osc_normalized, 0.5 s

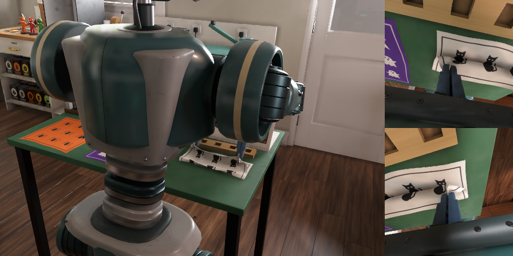R 497 -74 51, -42 0 -91, 0 -100 0, 2. L 498 97 54, -42 0 -91, 1 -100 0, 2. Base. Camera -526 -364 634, 82 38 -42, 43 -90 2

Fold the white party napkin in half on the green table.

[0.007, -0.002, -0.010, 0.000, 0.000, 0.000, 1.00, 0.004, 0.003, -0.012, -0.001, 0.005, 0.001, 1.00, 0.000, 0.000, 0.000]
